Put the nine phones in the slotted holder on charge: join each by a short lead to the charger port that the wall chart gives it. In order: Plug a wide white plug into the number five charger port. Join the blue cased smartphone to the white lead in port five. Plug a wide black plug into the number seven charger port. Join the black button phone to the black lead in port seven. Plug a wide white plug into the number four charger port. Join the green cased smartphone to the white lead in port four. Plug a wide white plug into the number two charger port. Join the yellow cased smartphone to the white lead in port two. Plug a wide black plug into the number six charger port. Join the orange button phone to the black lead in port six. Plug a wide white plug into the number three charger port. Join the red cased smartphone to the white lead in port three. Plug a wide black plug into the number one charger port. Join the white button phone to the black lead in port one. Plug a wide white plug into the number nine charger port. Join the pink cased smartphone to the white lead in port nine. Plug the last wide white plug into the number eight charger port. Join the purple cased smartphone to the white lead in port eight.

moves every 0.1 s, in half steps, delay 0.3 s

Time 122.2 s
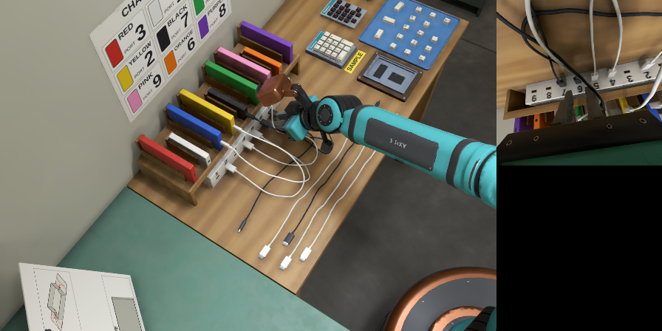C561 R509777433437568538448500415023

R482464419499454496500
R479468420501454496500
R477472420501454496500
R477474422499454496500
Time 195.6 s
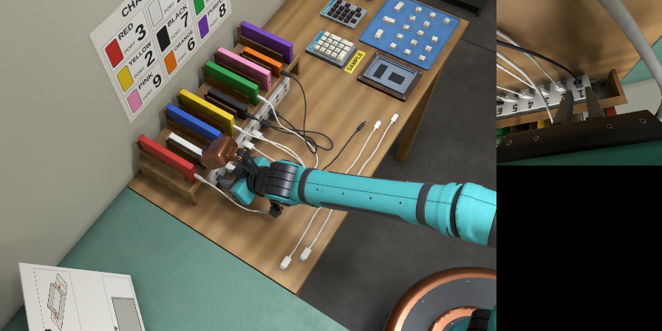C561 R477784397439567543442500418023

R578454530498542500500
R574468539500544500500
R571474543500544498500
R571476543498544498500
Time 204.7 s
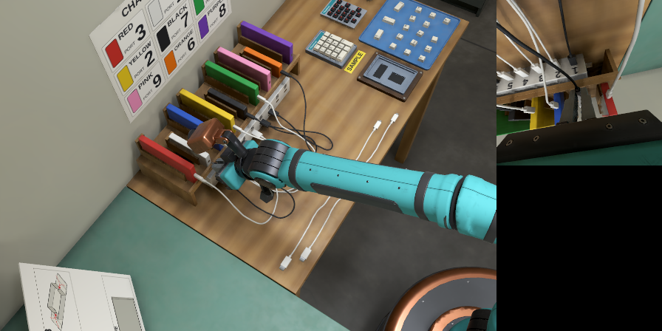C561 R469776401442571540444500417008

R491496506
R491498506
R488498508
R488498508
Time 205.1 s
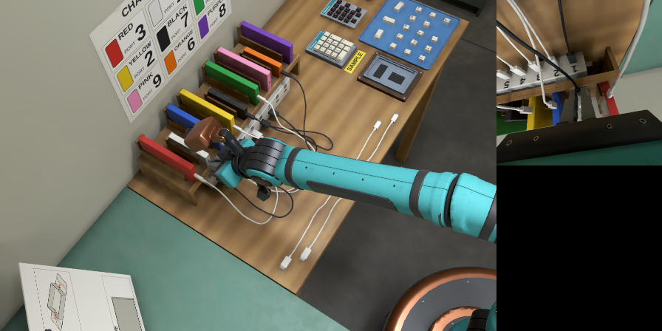C561 R468776402442571540444500417008

hold
hold
hold
hold
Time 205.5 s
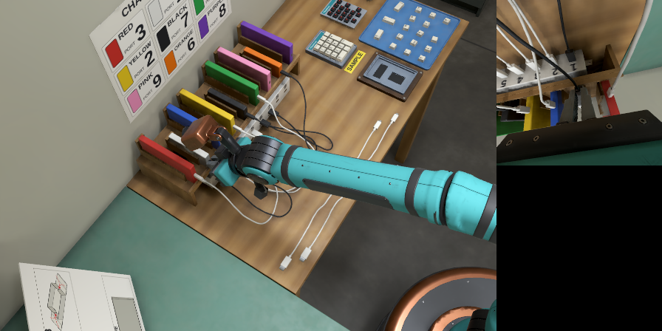C561 R466776403442571540444500417008

R495498505
R493498505
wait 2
R498498502
R502498500
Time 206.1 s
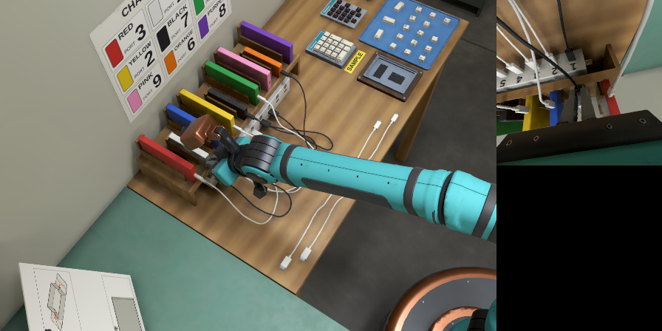C561 R466776403443572539444500417008

R502498498
hold
hold
R502498500500500500514
R502498500500500500508
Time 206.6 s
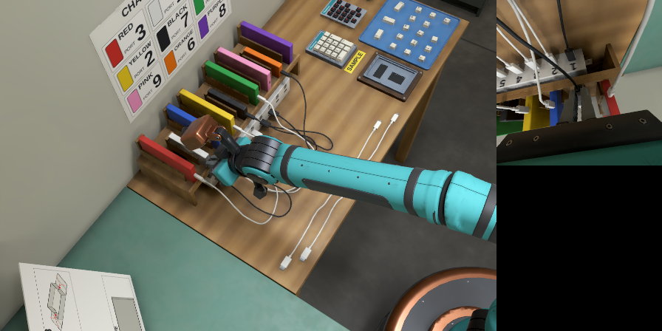C561 R466776403442571540444500417008

hold
R502496498
hold
hold
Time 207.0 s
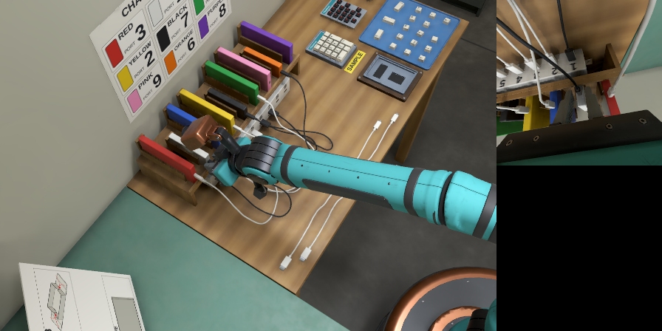C561 R466776403442571540444500417016

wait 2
R519476487
R538452475500498500500
R554424464500496500500
R561414459500490500506
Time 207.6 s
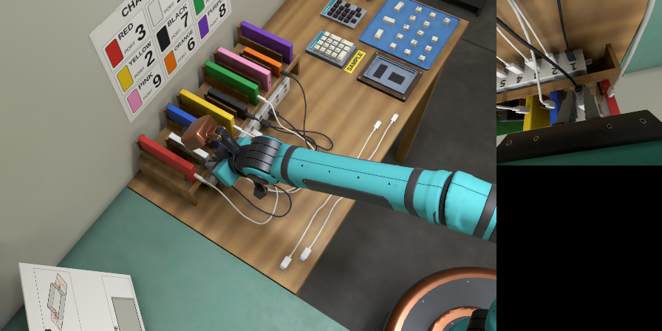C561 R466776403442571540444500417016

R561422453500478502500
R557442448500468502500
R549466449498460502500
R541484451498456502500
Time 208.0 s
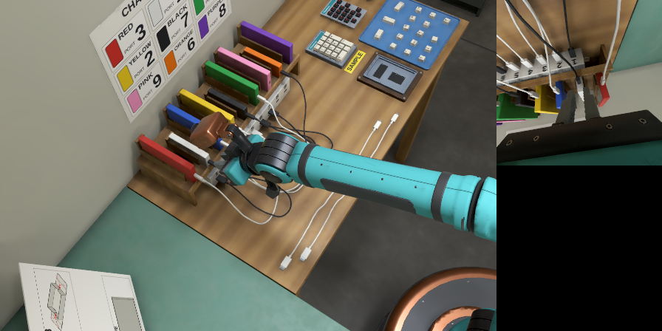C561 R477761395439571536449500414022

R536498454500454502500
R533504458499454504500
R531506457499456504500
R529508459498456502500
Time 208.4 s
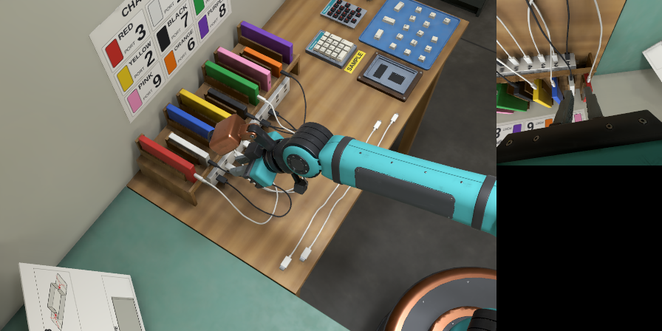C561 R485757386431570518474499404022

R529508459498456502500
R529510459498454502500
R529510459498454502500
R529510459500454502500
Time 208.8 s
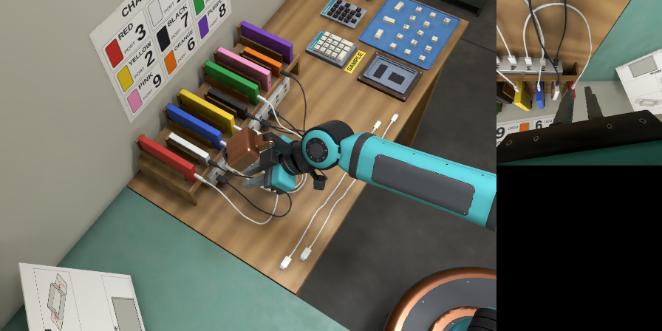C561 R490758379428569501498499400022

R529512459500456502500
R529514459498456502500
R529514459498456502500
R527516458498454500500
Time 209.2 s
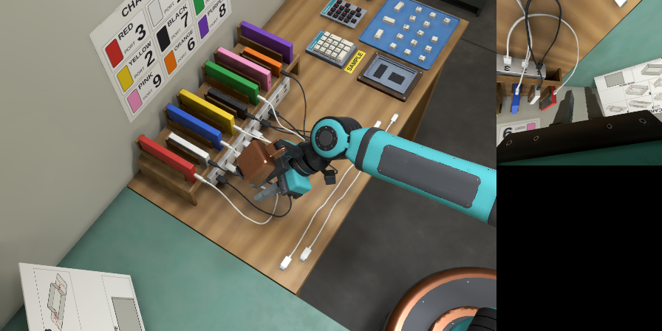C561 R495760372429568480527499404022

R527516458500454500500
R527518458498454500500
R529524457498454502500
R531534457498456502500
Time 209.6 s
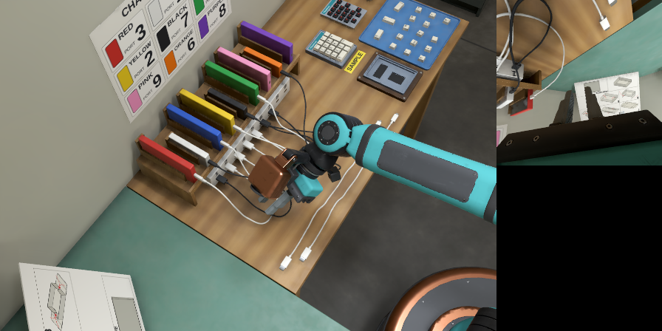C561 R500763364437567461552500415022

R533552456500458500500
R533566458500464500500
R530578463500474500500
R526578473498484498500
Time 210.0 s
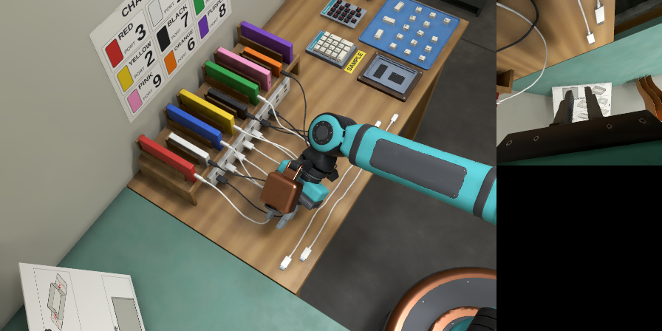C561 R505768357449566444574501433022

R518564481498490498500
R513544488
R507522493
hold
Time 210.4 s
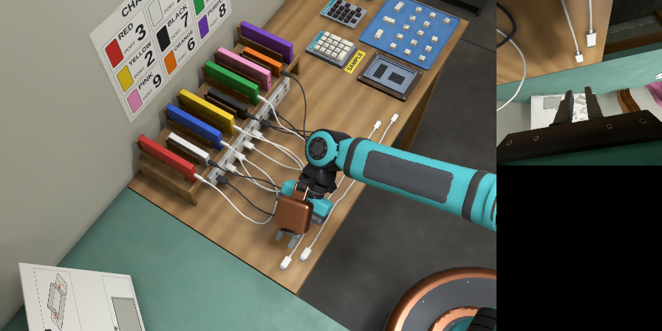C561 R510783350459565437584500446022

R502500498
hold
hold
hold
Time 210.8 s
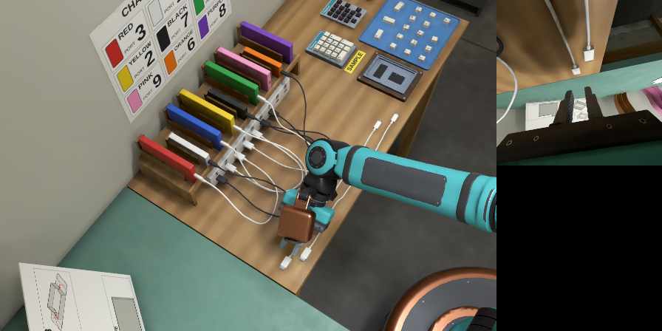C561 R511786349460565436584500446022

hold
R499518494502502500500
R496536489502504500500
R496548487
R496546489
R497536493500502502500
R497528493
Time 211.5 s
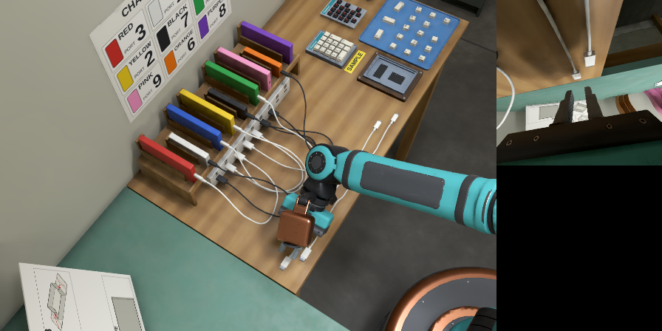C561 R510792348459566437584500445022

R499516496
R500508498
R502502498
R502500498
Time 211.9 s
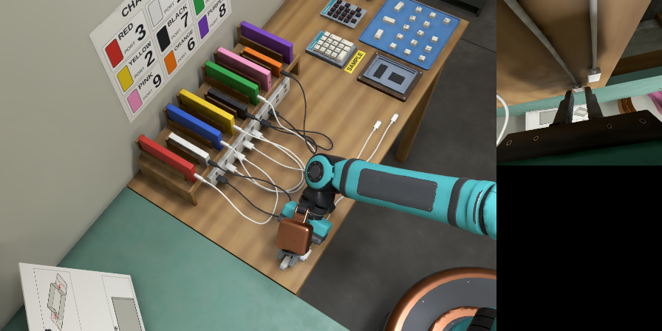C561 R509798347458565437583501444022

R500498498500500500478
hold
hold
R502498498
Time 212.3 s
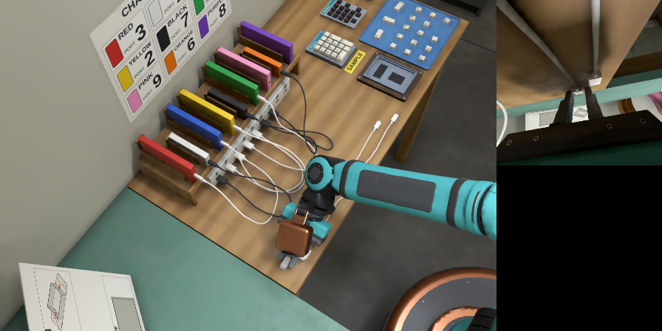C561 R509798347458565437583501444015

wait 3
R503466505500502500500
R506434511500506500500
R516408534502516500500
R525404556500526500500
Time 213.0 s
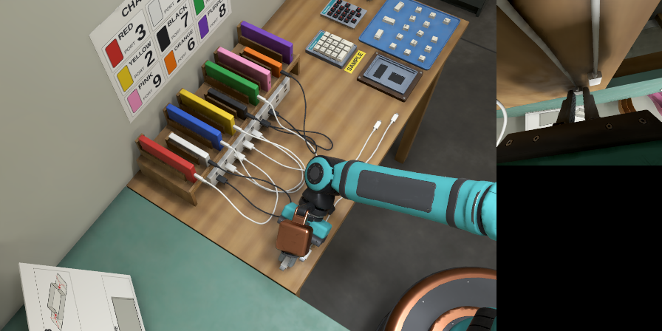C561 R509797347458565437583500444015

R534408576500534500500
R537414587500538500500
R539418591500542500500
R541420592502542500500
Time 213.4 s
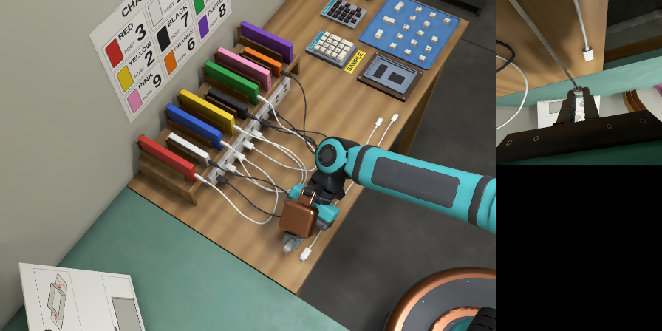C561 R513780356449565444574500433015

R540422594502544500500
R537424597502544500500
R534432603500544500500
R530442606500544500500
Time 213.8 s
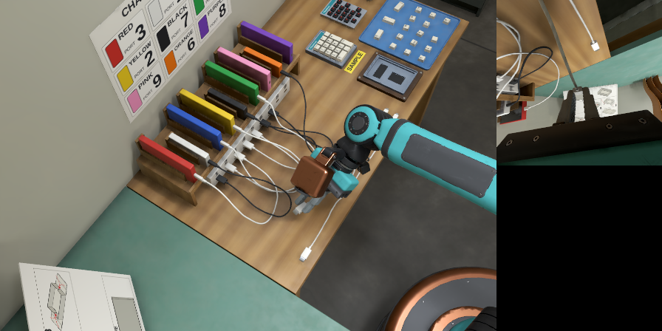C561 R521766373436565459554500416015

R524452611502544500500
R522462615502546500500
R517474620502546500500
R512484623502546500500
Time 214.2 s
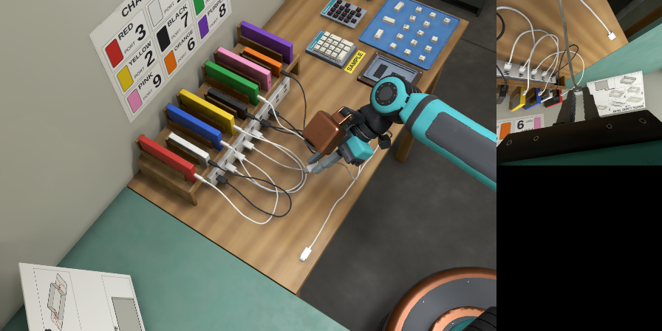C561 R526755392428565478529499404015

R505496626502544500500
R501504627502544500500
R499508628502544500500
R499512628502544500500
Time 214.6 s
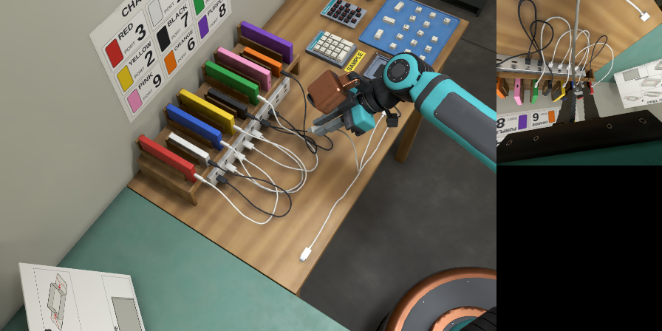C561 R529751415424565499501499400015

R499512628502544500500
R497516626500544500500
R497518624502542498500
R496528620502540498500
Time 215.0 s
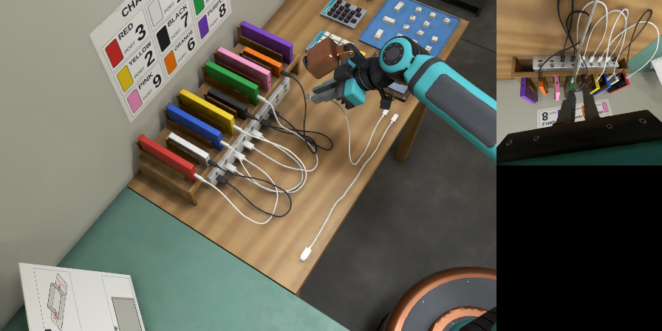C561 R529753438427565519474499403015

R495546605502536500500
R493566586502530500500
R491584555502518500500
R488596528
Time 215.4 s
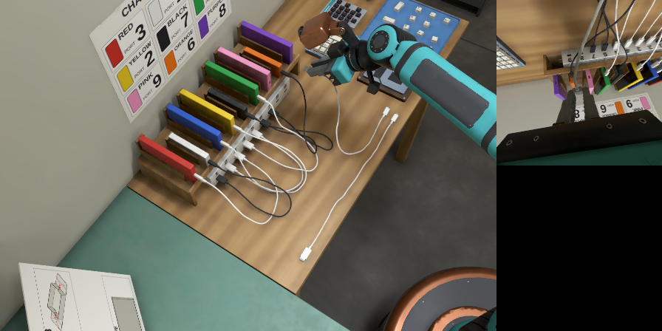C561 R528758461434566536451499413015

R484600507
R479598492
R470590478500502500500
R461576470
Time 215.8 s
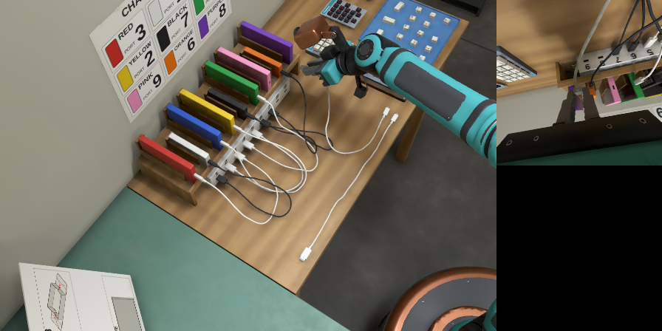C561 R526775468437565542444499417015

R466556477
R477538491
R490518500
hold
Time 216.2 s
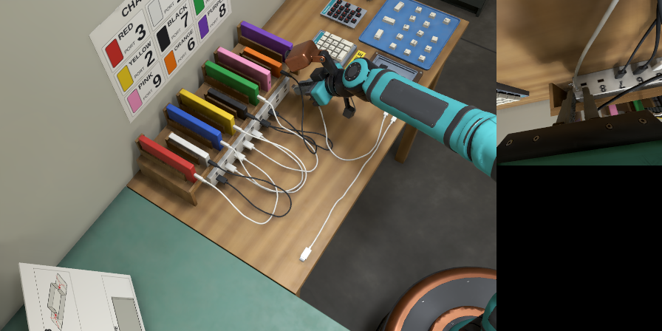C561 R520790464437565542444500417015

R500496498
hold
hold
hold
hold
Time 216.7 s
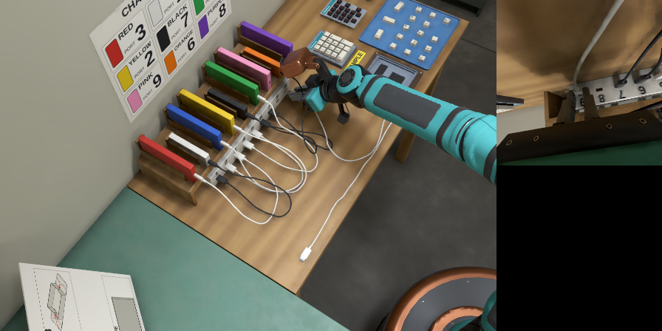C561 R519793465437565542444499417015

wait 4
R496496499500500498500
R491498502501500496500
R489498504
R491498504
R491498504
R491498504
R489496504
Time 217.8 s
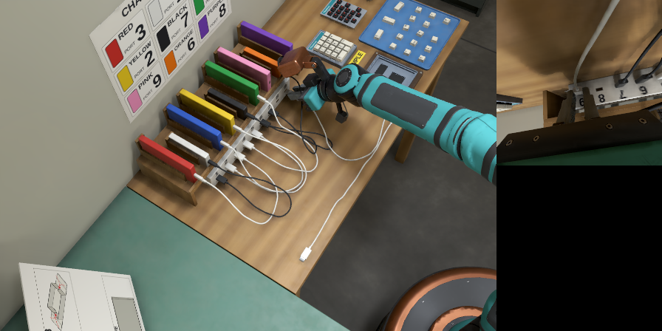C561 R517793466438566542444501417015

R489496506
R486496507
R486496507
hold
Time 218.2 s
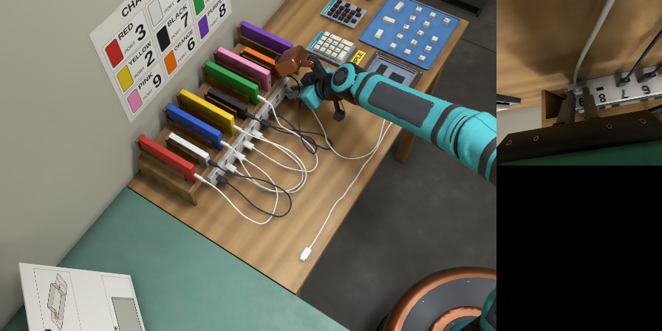C561 R516793467439567542444500417015

hold
R496496499
R501496496
hold
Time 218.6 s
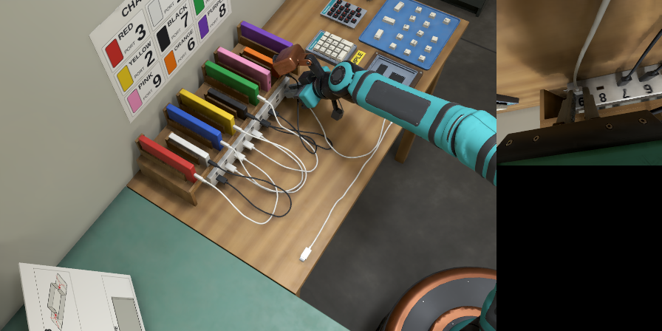C561 R515793467439567542444500417015

hold
R501496496500498500514
R501496496500498500508
hold
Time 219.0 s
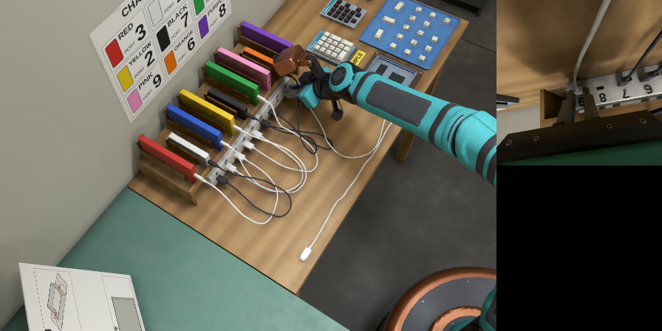C561 R515793467439566543444501417015

hold
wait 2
R510486492
R524472482502502502500
R540446471505504503500
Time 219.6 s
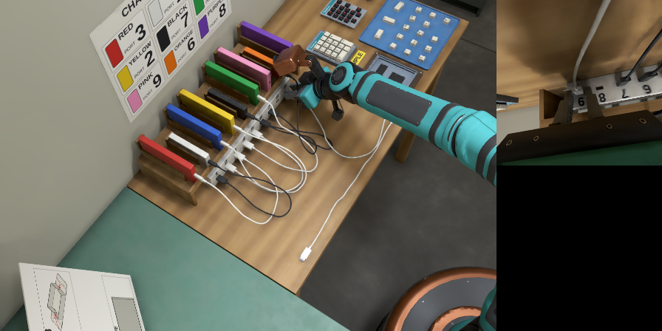C561 R515793467438567542444500417023

R552428464509508506500
R561416459512514511500
R567414462515520515494
R568426469515526517500
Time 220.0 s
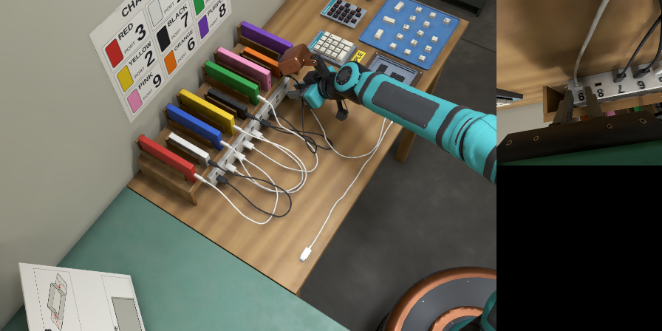C561 R520787464438565544443501418023

R564440476515532517500
R559456481513536517500
R556466485511538516500
R555472489509538514500
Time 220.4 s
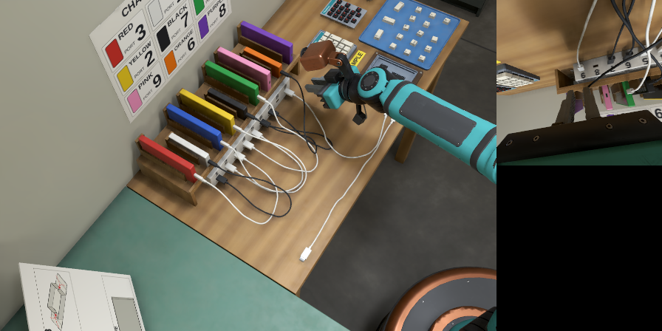C561 R532772458439554558432502426017

R553472490507538514500
R553476490508538512500
R555480489506540511500
R557484489502542509500
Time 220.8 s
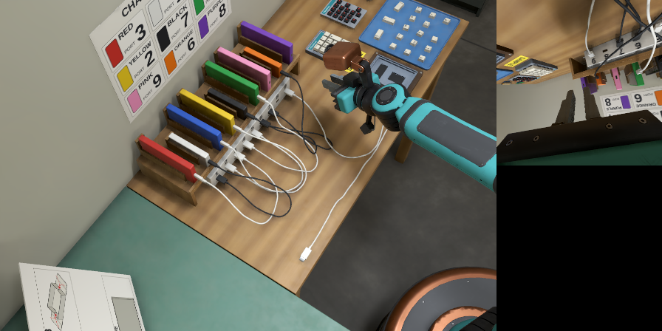C561 R543766455451543576415498447017

R559488490500544508500
R559494490498544508500
R557500491497544505500
R557506491493542505500
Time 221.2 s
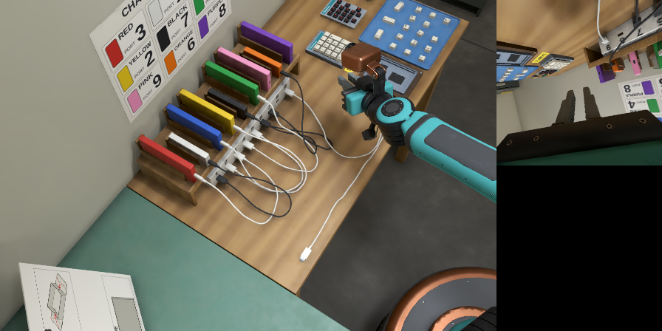C561 R552763454467539586406493467017

R557512491491542502500
R557520491488542500500
R557530491486542499500
R555546491482538496500
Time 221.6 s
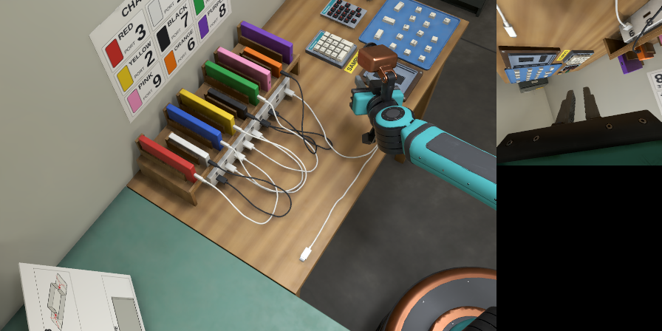C561 R563763452490541591401489494017

R551562490481534492500
R543574488482526490500
R535578489484518491500
R524566491487510491500
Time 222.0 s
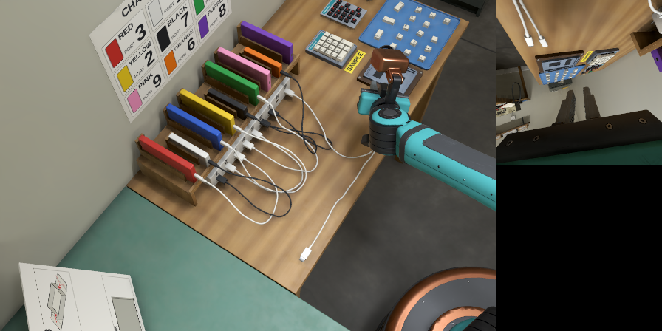C561 R573770450512549586402490520017

R516548493491506492500
R509524496
R505508497
R502500498498500500500
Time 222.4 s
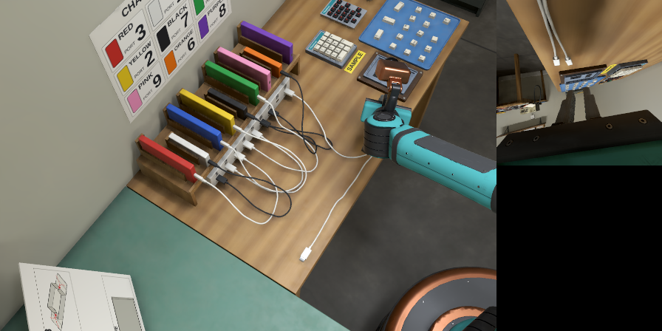C561 R579784449524556579405498531017

R500498498
hold
hold
hold
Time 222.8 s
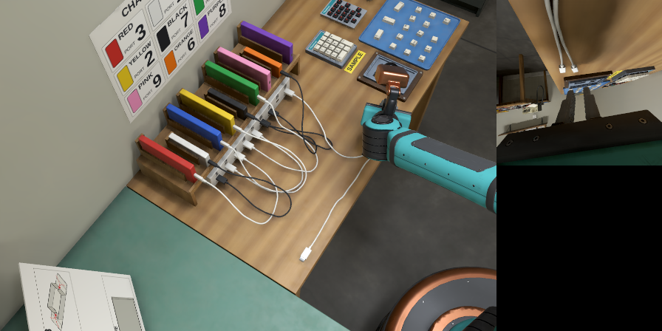C561 R580786448526557578405500531017

R503518505
R504538511
R505550515
R505546513
R505536507
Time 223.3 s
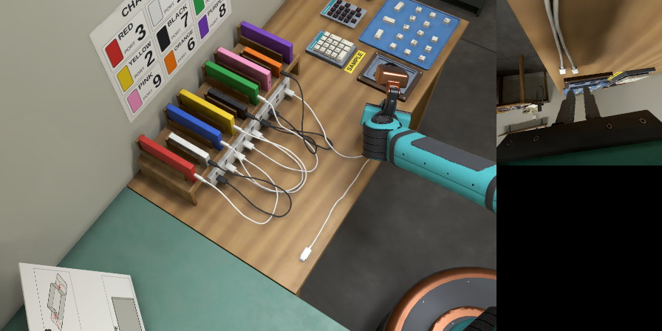C561 R580791450526557578405500531017

R504526503
R502514500
R502508500
hold
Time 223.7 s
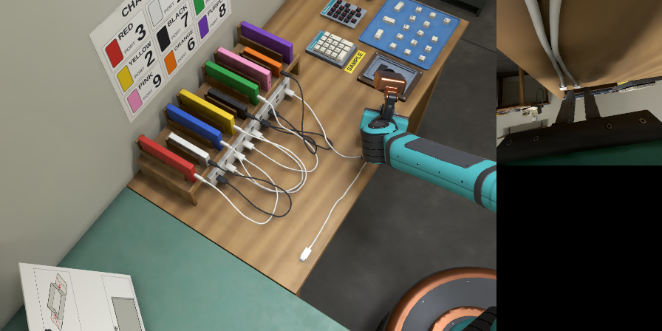C561 R580797452526557578405500531017

hold
hold
R500498498502502500483
hold
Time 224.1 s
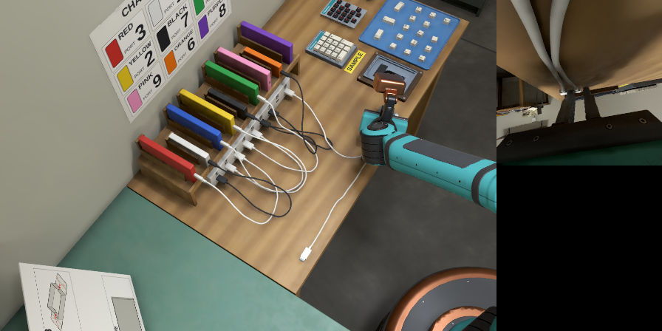C561 R581798452526557578405500531017

R500498498500500500500
hold
hold
hold
R498476498503500505500
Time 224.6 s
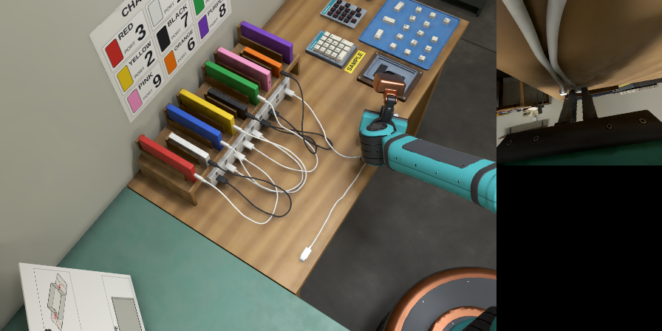C561 R581798452526557578405500532011

R495454497506498509500
R484438497508492520500
R474440497507486528500
R466454497505482534500
R462466496505478536500
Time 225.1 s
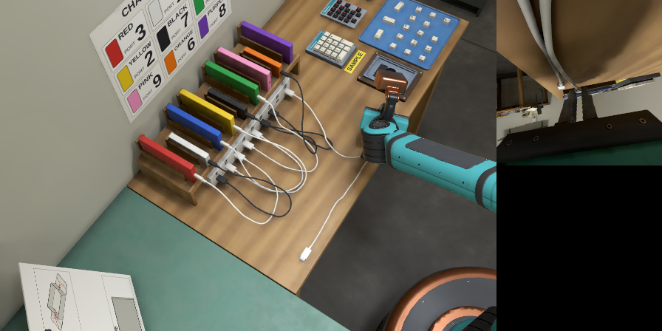C561 R579792452522556580405494530011

R458476498503478535500
R456480495501476537500
R454484497499478536500
R456484495497476536500
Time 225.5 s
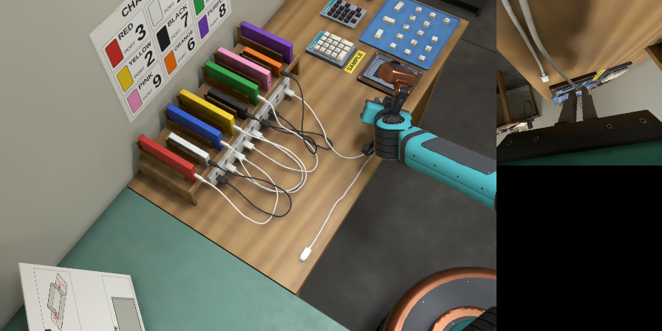C561 R572785451500556583405473518011

R456484497495476536500
R456482495495478534500
R464488495496482528500
R475490495498486520500
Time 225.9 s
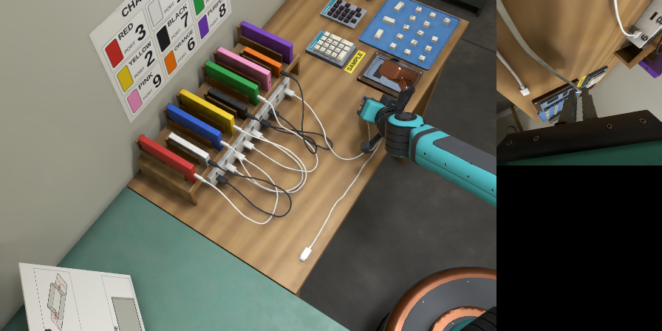C561 R564783451475554580412452505011

R482488498499490516500
R485486501499492514500
R484488501498492512500
R478490498495488515500
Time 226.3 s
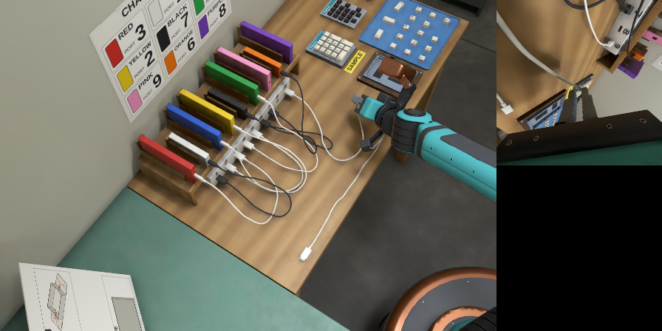C561 R558781451460551576420440498011

R466488495493482523500
R458486494490476531500
R456484495491476533500
R456484497489474533500
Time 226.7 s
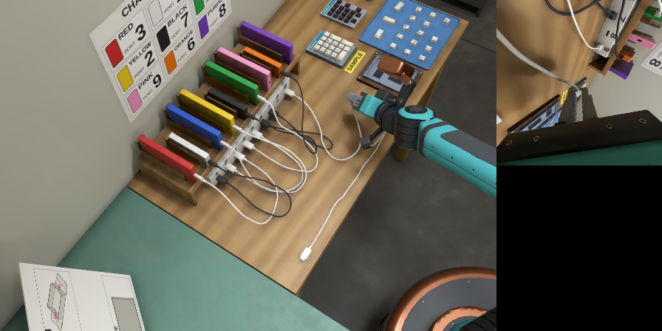C561 R553779451447547570429430494011

R456482497489474533500
R456482497487474532500
R454482495488474530500
R456482495488474530500
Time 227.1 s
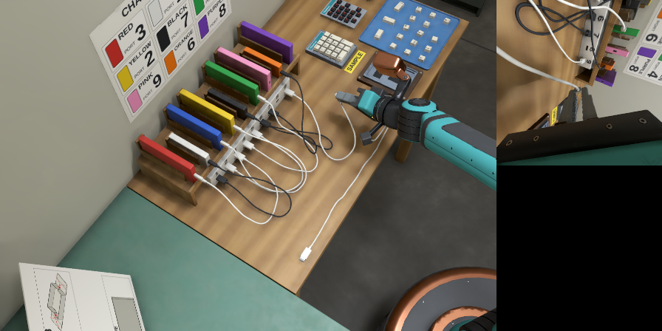C561 R545777451430540559444418489011

R456484495488472530500
R458484498488472530500
R458484498486470528500
R458484496486470528500
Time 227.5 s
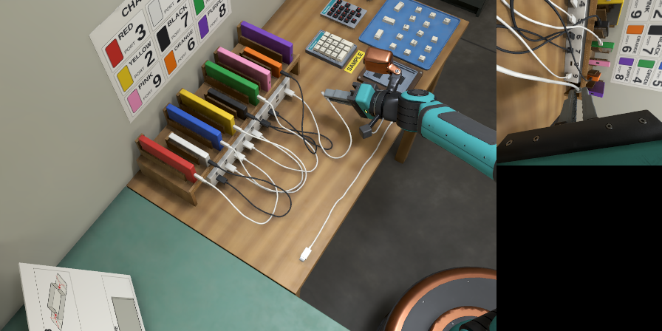C561 R536774450413528541465407489011

R458484496486470528500
R458486498487470526500
R455486499485470525500
R450488504487470524500
